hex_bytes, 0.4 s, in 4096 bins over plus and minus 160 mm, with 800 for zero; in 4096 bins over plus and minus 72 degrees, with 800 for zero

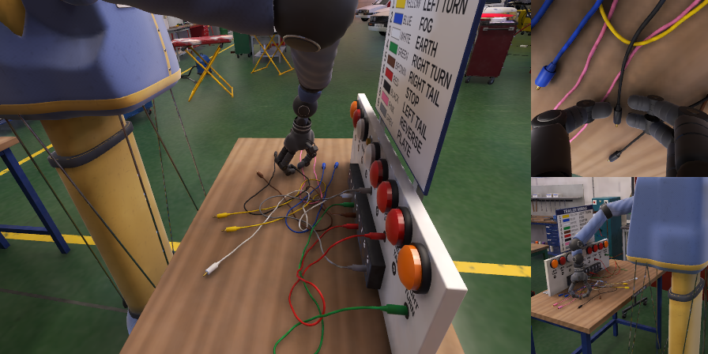R 78 533 905, -11 98 19, -87 0 -49, 21, tips 0 -23 159, 15 21 159, -15 21 160. Base. Camera 538, -3 53 85, 100 6 0

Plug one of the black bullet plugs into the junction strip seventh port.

800800800800800800EC380083E8018007C57F48007B7804800800800
